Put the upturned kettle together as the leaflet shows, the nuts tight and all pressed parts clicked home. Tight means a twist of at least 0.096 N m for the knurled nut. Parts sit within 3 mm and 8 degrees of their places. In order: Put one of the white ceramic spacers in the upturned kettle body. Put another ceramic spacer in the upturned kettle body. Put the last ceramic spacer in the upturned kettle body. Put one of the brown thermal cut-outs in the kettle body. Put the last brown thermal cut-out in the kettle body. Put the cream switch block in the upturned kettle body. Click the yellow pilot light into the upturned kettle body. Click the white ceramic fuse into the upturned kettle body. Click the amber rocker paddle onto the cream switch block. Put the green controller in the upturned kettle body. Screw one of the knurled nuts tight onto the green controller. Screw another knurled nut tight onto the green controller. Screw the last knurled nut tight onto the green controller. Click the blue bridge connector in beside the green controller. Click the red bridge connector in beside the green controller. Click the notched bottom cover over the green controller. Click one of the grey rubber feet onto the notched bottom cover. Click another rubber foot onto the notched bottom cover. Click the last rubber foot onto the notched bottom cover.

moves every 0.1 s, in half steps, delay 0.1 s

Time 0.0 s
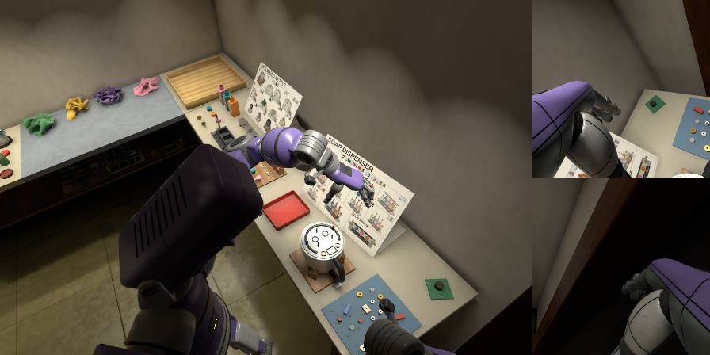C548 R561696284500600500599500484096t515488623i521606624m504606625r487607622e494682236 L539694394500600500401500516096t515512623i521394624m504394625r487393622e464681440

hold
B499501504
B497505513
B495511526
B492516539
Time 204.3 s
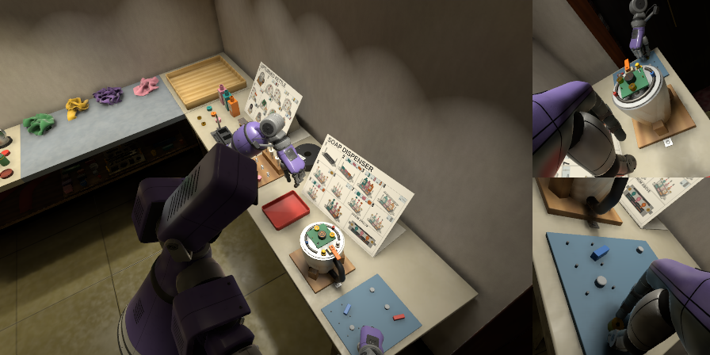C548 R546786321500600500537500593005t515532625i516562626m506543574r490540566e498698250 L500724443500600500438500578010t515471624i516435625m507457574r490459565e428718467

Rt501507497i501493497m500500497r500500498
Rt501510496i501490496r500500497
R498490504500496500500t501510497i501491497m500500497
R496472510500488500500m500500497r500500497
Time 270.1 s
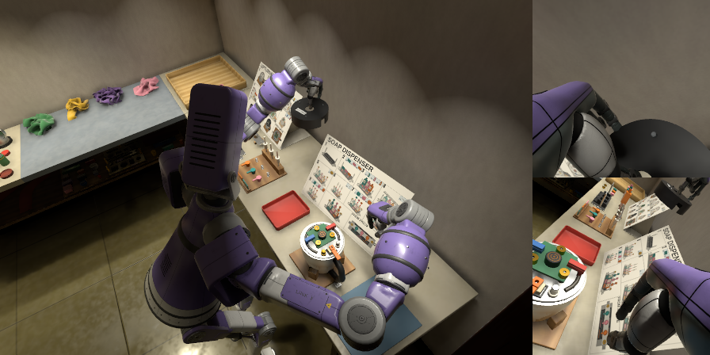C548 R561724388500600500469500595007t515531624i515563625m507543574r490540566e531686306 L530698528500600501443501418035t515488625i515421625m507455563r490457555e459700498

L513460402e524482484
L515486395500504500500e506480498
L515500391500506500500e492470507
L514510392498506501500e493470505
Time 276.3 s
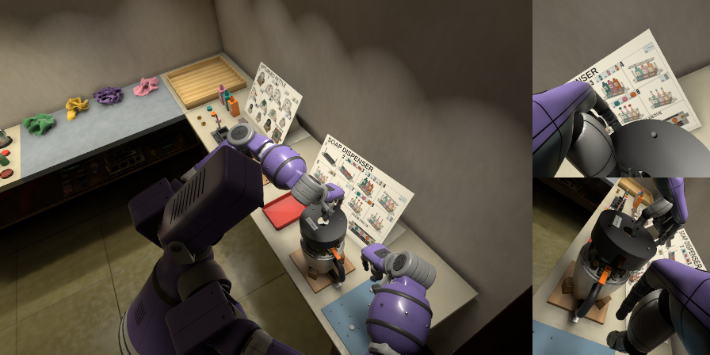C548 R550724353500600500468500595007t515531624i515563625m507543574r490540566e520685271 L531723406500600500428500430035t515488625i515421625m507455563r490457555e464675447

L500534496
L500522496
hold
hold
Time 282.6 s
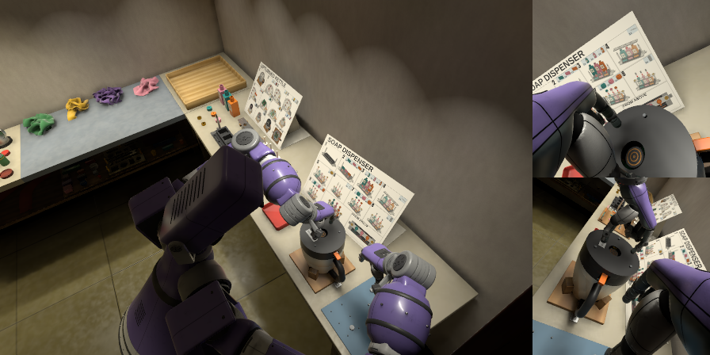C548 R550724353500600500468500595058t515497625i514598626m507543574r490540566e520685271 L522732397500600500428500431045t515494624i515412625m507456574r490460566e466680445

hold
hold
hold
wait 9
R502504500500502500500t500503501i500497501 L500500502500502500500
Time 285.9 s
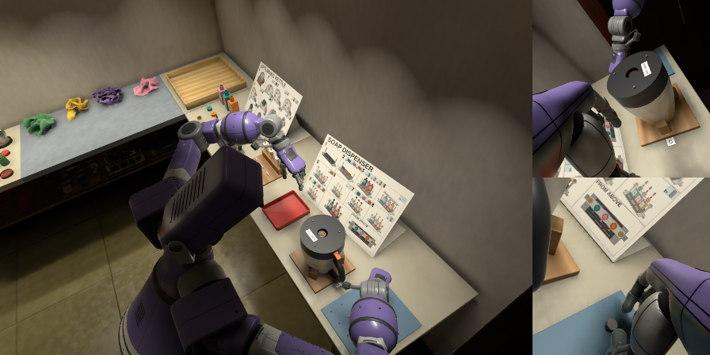C548 R562781365500600500553500585013t517526606i518565607m506543573r490540566e524702280 L500724444500600500436501577045t515494624i515412625m507456574r490460566e415688474

Rm500500501
Ri500502501
R500504502
R504516504
R508528508
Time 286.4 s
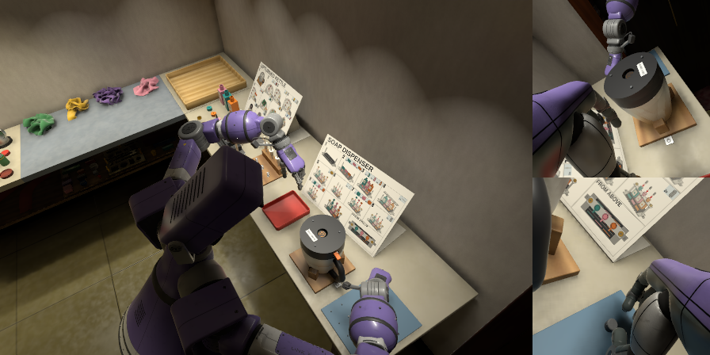C548 R562781365500600500553500585013t517527606i518567608m506543574r490541566e524702281 L500724444500600500438500578045t515494624i515412625m507456574r490460566e416688474

R510534508
R508532508
R504526504
R500522500
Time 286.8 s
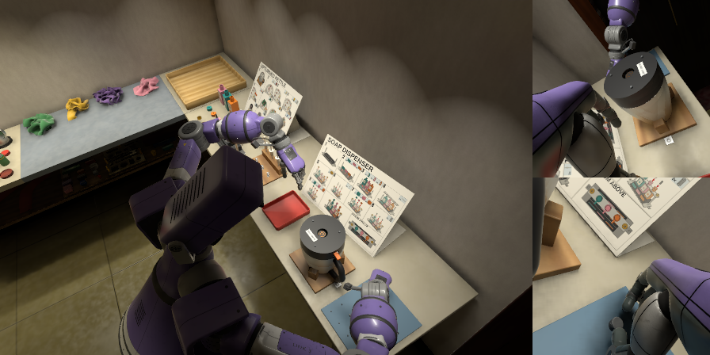C548 R563787366500600500553500585013t517527606i518567608m506543574r490541566e525705284 L500724444500600500438500578045t515494624i515412625m507456574r490460566e416688474

R500512500
R500506500
hold
hold
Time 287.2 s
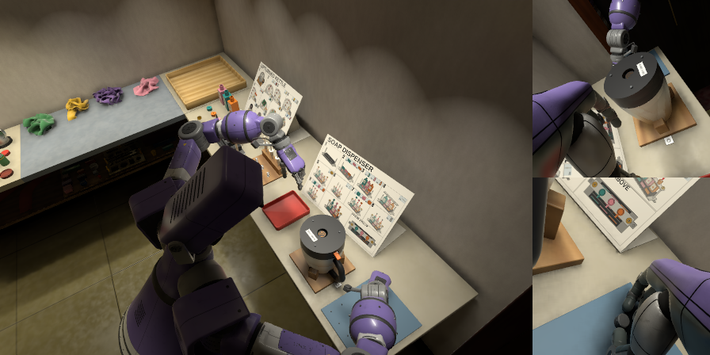C548 R563790367500600500553500585013t517527606i518567608m506543574r490541566e525707285 L500724444500600500438500578045t515494624i515412625m507456574r490460566e416688474

Ri499500500
hold
R500502500
hold
R500502500
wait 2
Rt500505500i500496500
hold
Ri500496500
Ri500496501
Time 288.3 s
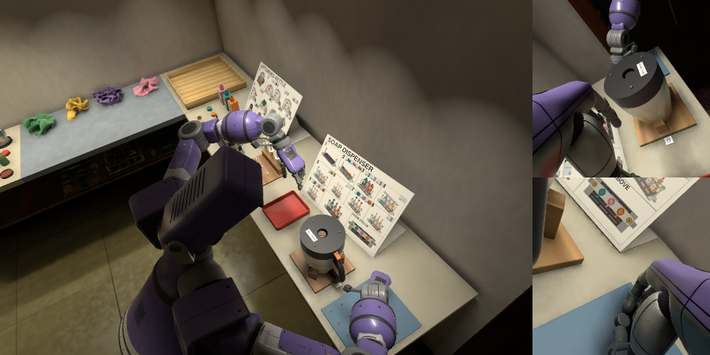C548 R563791367500600500553500585008t517530606i518564607m506543574r490541566e525707285 L500724444500600500438500578045t515494624i515412625m507456574r490460566e416688474

Rt500501500i500496501
Rt500501500i500496500
Ri500499500
Rt500501499i500498499m500500499r500500499
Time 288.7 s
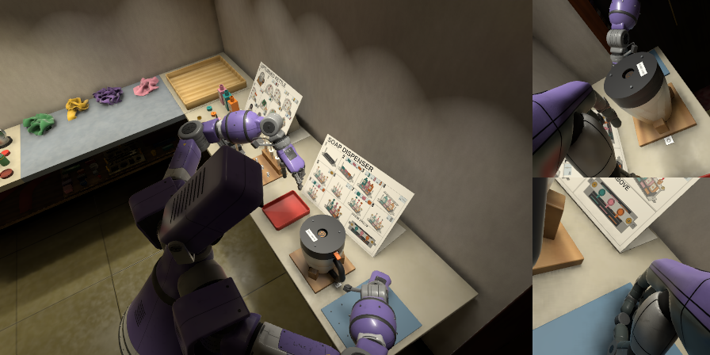C548 R564790367500600500553500585005t517532606i518561608m506543574r490541566e525707285 L500724444500600500438500578045t515494624i515412625m507456574r490460566e416688474

Rt501502498i501497498m500500497r500500497
hold
R500490500t501503499i501496499m500500497r500500497
R500470500m500500497r500500497
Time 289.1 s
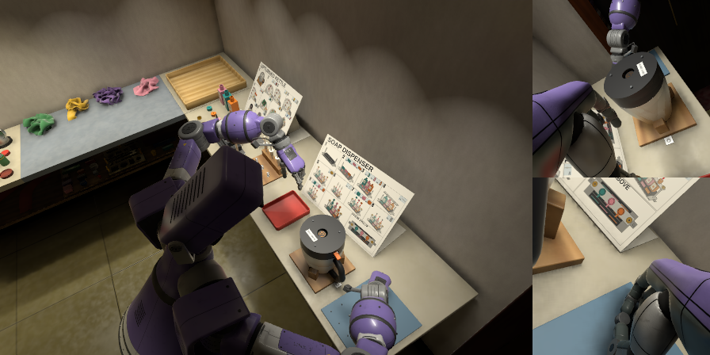C548 R563791366500600500553500585004t518533605i519560607m506543572r490541564e525707285 L500724444500600500438500578045t515494624i515412625m507456574r490460566e416688474

R498442504m500500497
R490418510t500503499m500500497r500500497
R477406521m500500497e502458490
R467408531m500500497r500501497e504458496
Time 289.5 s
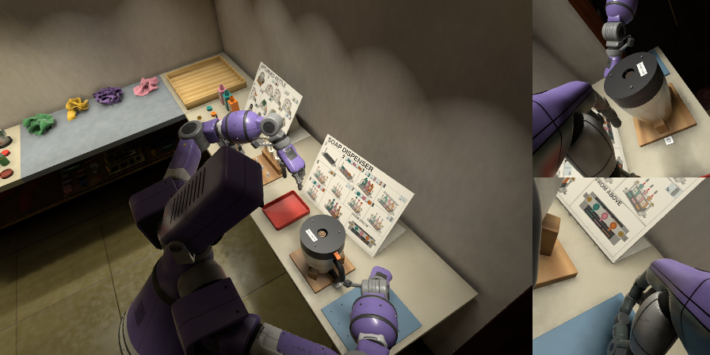C548 R563780367500600500553500585003t518533606i519560607m506543568r490541561e525703282 L500724444500600500438500578045t515494624i515412625m507456574r490460566e416688474

R458412538e506462504
R456412540m500501498
R458414540
R456412540
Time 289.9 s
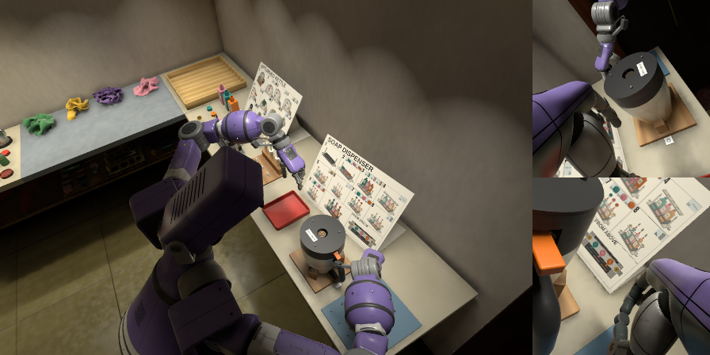C548 R555761374500600500553500585003t518533606i519560608m506544565r490542558e526695282 L500724444500600500438500578045t515494624i515412625m507456574r490460566e416688474

R456412540
R458414540e509460530
R452420546e509456534
R444434552e510460544
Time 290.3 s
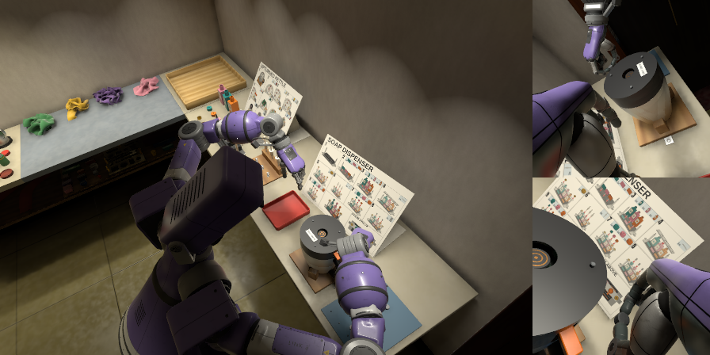C548 R546743383500600500553500585004t518533606i519560608m506544564r490542558e527688287 L500724444500600500438500578045t515494624i515412625m507456574r490460566e416688474

R435460559
R427490565
R425506571
R425518569
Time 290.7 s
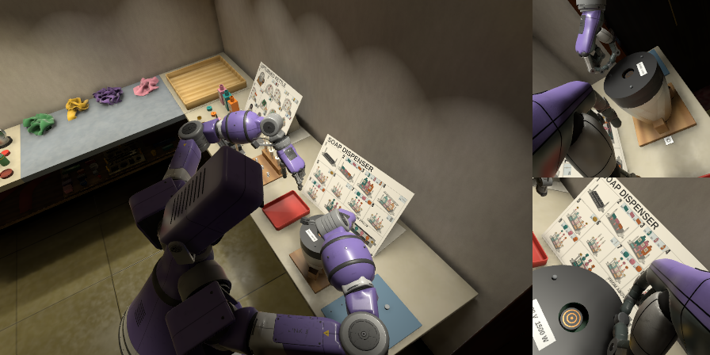C548 R532734394500600500553500585004t518533606i519560608m506544564r490542558e530682299 L500724444500600500438500578045t515494624i515412625m507456574r490460566e416688474

R431518563e505500578
R444516552e499496570
R465508533
R481504513
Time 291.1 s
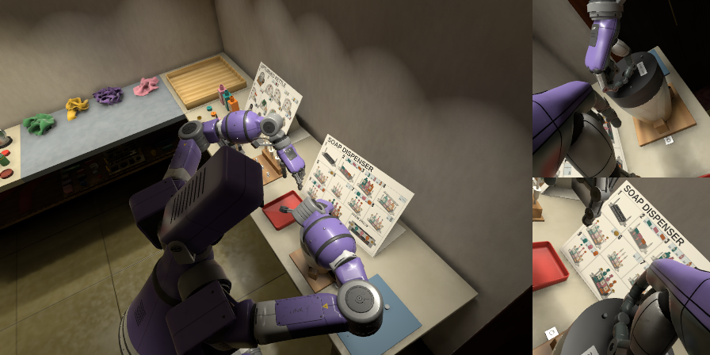C548 R519737407500600500553500585004t518533606i519560608m506544564r490542558e531682315 L500724444500600500438500578045t515494624i515412625m507456574r490460566e416688474

hold
hold
hold
R500504500i500496498r500501499
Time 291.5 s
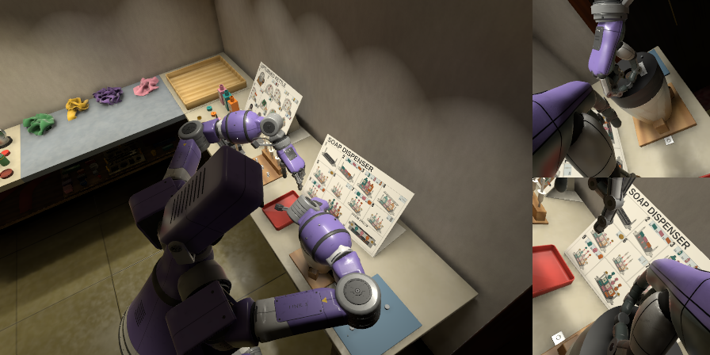C548 R516738409500600500553500585004t518533606i519560608m506544564r490542558e531682317 L500724444500600500438500578045t515494624i515412625m507456574r490460566e416688474

R500506498502500498500t500504498i500495498
R500508498m500501499
R500508498r500501499
R500510500
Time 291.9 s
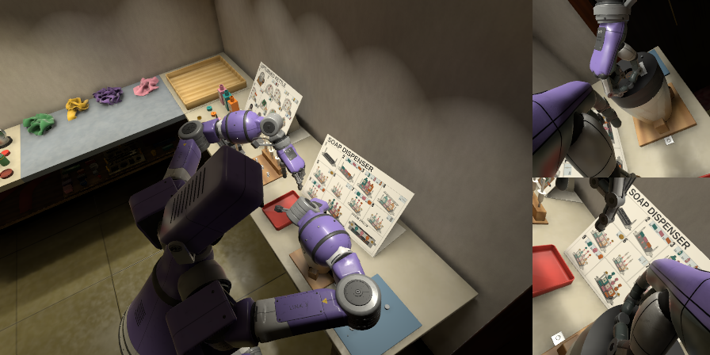C548 R516739409501600501553499585004t518533606i518559608m506545564r490543557e531683317 L500724444500600500438500578045t515494624i515412625m507456574r490460566e416688474

R502512500
R502510500
R500508500
R500508500
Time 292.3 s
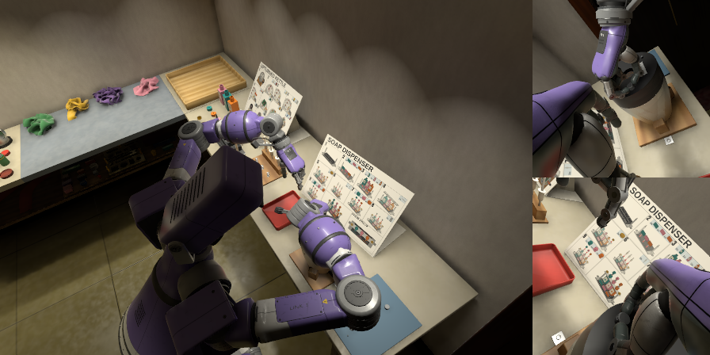C548 R516740409501600501552498585004t518533606i518559607m506545563r490543556e531684317 L500724444500600500438500578045t515494624i515412625m507456574r490460566e416688474

hold
R500504500
R500500500
R500498500
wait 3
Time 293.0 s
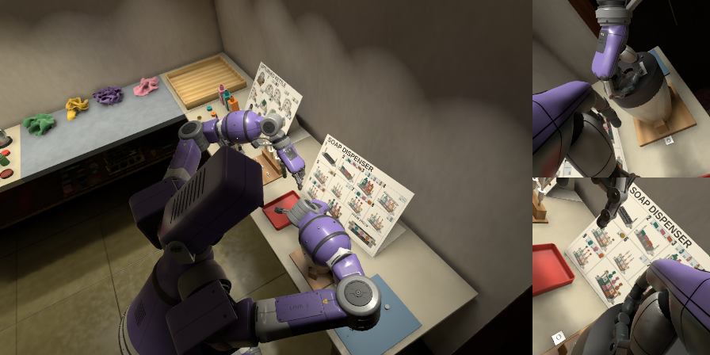C548 R516740409501600501553499585004t518533606i518560608m506545563r490543556e531684317 L500724444500600500438500578045t515494624i515412625m507456574r490460566e416688474

hold
hold
R502498500
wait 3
Rt500502499i500498499
Rt500500499i500499500
Rt500499500i500501500
Rt500498500i500502500
R500500500t500498500i500503500
Rt500497500i500503500
Rt499495500i499505500m500499504r500498504
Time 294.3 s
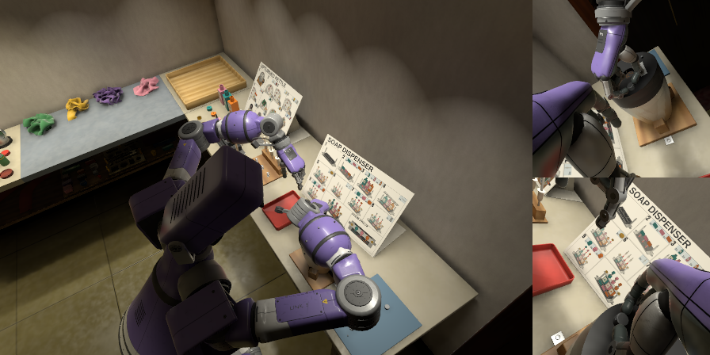C548 R516740409501600501553499585008t518531606i518562608m506545563r490543556e531684317 L500724444500600500438500578045t515494624i515412625m507456574r490460566e416688474

Rt499497500m500500506r500499505
Rm500500506r500499505
Rm500500506r500499505
R504492496m500499505r500499504
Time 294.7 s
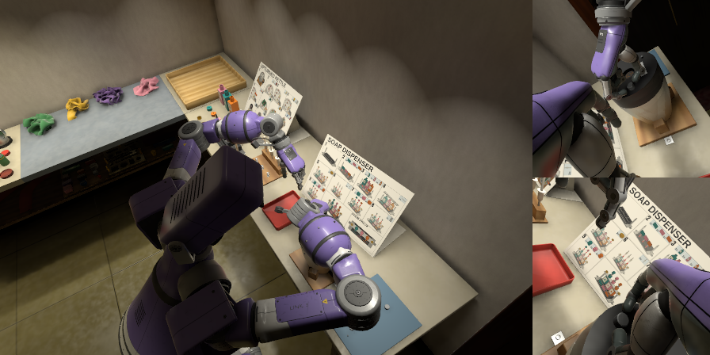C548 R516740409501600501553499585014t517527606i517566608m506545569r490542561e531684317 L500724444500600500438500578045t515494624i515412625m507456574r490460566e416688474

R510478488m500499504r500499504
R527470469
R548472446
R563478429e494490412
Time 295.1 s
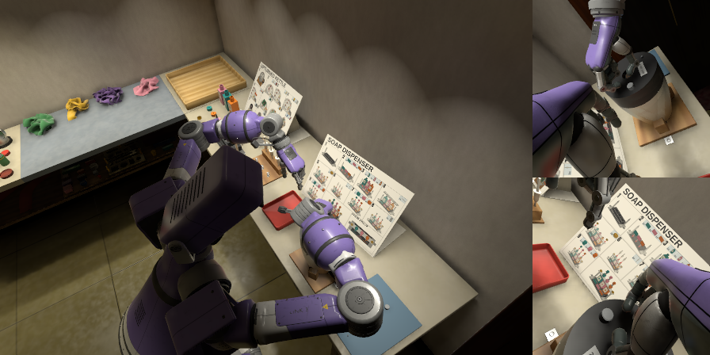C548 R520735405501600501553499585013t517527606i517567608m506544574r490541566e531682313 L500724444500600500438500578045t515494624i515412625m507456574r490460566e416688474

R569482423e488492409
R569498423
R569520425
R563548431
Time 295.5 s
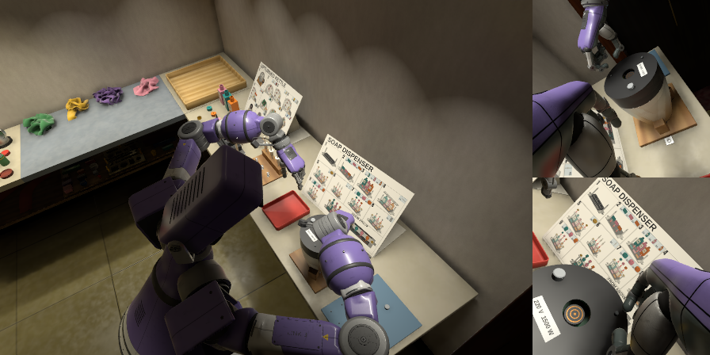C548 R535733389501600501553499585013t517527606i517567608m506544574r490541566e529682294 L500724444500600500438500578045t515494624i515412625m507456574r490460566e416687474

R557562438
R552572442498500500500
R552576442e484526457
R552576442
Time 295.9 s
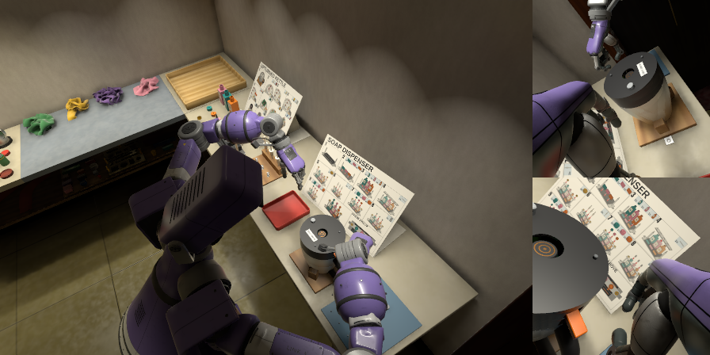C548 R546747376501600500552499585013t517527606i517567608m506544574r490541566e525689281 L500724444500600500438500578045t515494624i515412625m507456574r490460566e416687474

R552574442500500500500
R552574442
R552576442
R550576442500500500500
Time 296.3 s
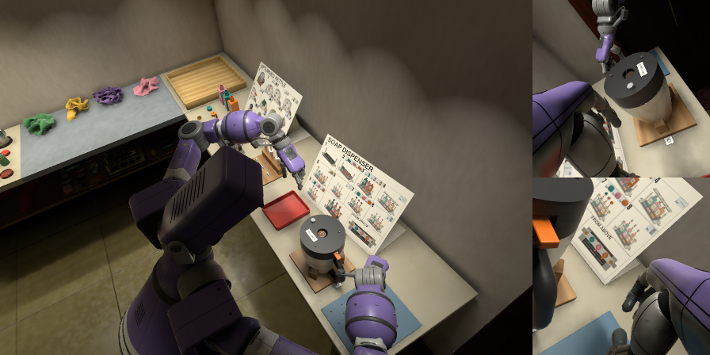C548 R558762364500600500552500585013t517527606i517567608m506544574r490541566e522694275 L500724444500600500438500578045t515494624i515412625m507456574r490460566e416688474

R552576442
R548570446500500500500e500516502
R542558456
R529538469
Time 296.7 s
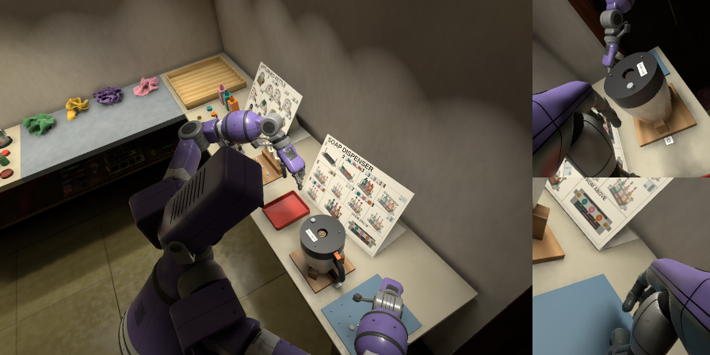C548 R568777352500600500552500585013t517527606i517567608m506544574r490541566e521699273 L500724444500600500438500578045t515494624i515412625m507456574r490460566e416688474

R513520485
hold
hold
hold
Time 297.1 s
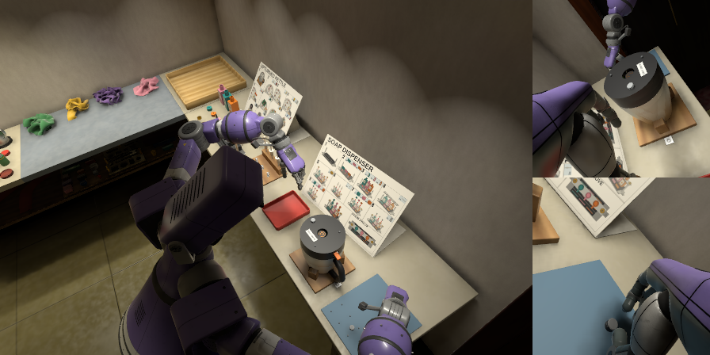C548 R571781349500600500552500585013t517527606i517567608m506544574r490541566e521701273 L500724444500600500438500578045t515494624i515412625m507456574r490460566e416688474

R506514504
R510528508
R510534510
R508532508
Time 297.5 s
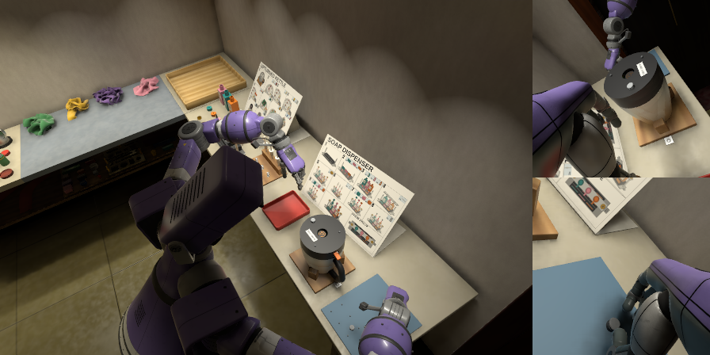C548 R572785350500600500552500585013t517527606i517567608m506544574r490541566e522702275 L500724444500600500438500578045t515494624i515412625m507456574r490460566e416688474

R504526504
R500522502
R500514500
hold
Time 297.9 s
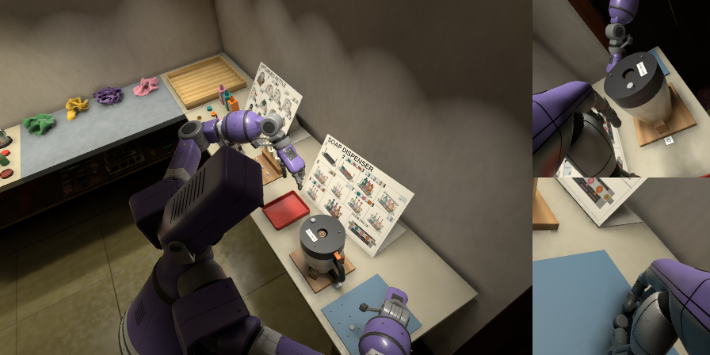C548 R572790351500600500552500585013t517527606i517567608m506544574r490541566e523705278 L500724444500600500438500578045t515494624i515412625m507456574r490460566e416688474

hold
hold
Ri500501500
hold
hold
R500502500
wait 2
Rt500505500i500496500
hold
Rt501504500i501496500
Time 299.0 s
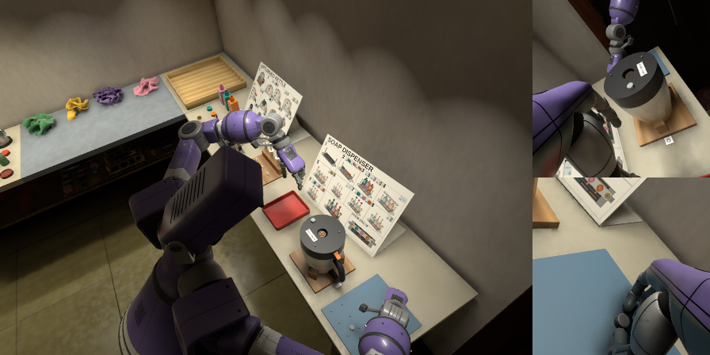C548 R572790351500600500552500585012t517528606i517567607m506544574r490541566e523705278 L500724444500600500438500578045t515494624i515412625m507456574r490460566e416688474

Ri501496501
Ri500496501
Rt500501500i500496500
Rt500503500
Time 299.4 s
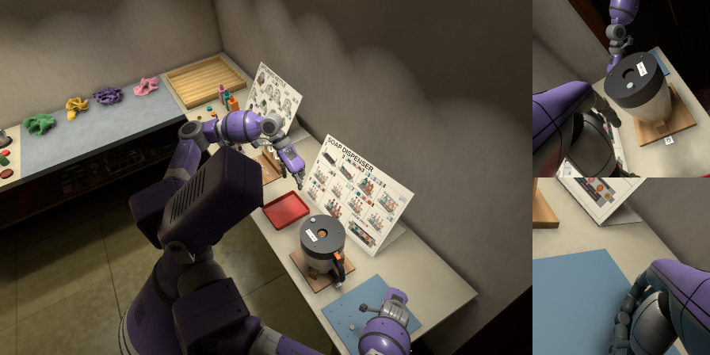C548 R572790351500600500552500585005t518532606i518561608m506544574r490541566e523705278 L500724444500600500438500578045t515494624i515412625m507456574r490460566e416688474

Rt500501499
Rt500502498i500497498m500500497r500500497
hold
R500492500t501504499i501496499m500500497r500500497
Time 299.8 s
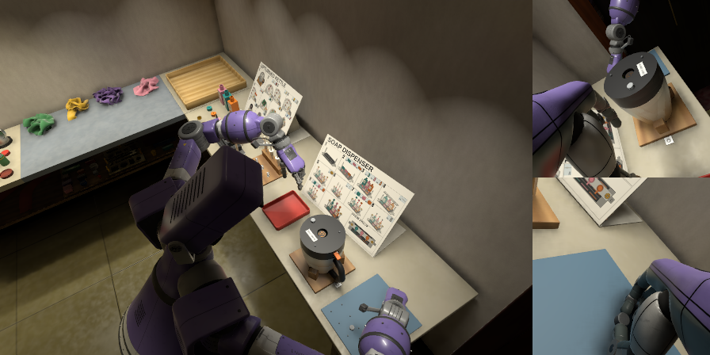C548 R572790351500600500552500585004t518532606i518560607m506544573r490541565e523705278 L500724444500600500438500578045t515494624i515412625m507456574r490460566e416688474

R500476500t500503499m500500497r500500497
R498458504m500500497
R492450512m500500497r500500497
R481438525i500496498m500500497r500500497
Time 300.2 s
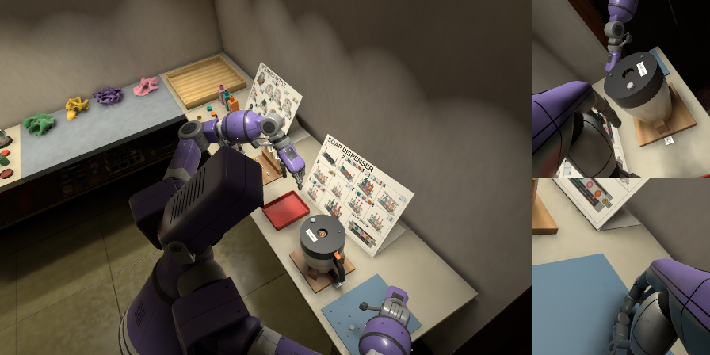C548 R572786351500600500552500585004t518533606i519560608m506544569r490541561e522704277 L500724444500600500438500578045t515494624i515412625m507456574r490460566e416688474

R468426541e502466496
R462418550m500500497r500501498e506462502
R458412554
R456414554
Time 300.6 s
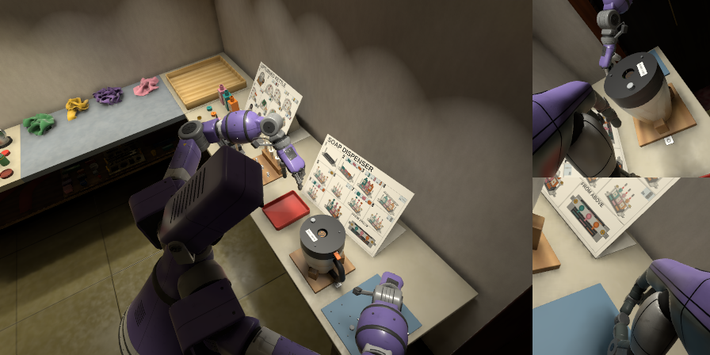C548 R567771359501600500552499585003t517533606i518560608m506544566r490541558e523697276 L500724444500600500438500578045t515494624i515412625m507456574r490460566e416688474

R460412554
R460416552
R458414554
R454418558e514462539
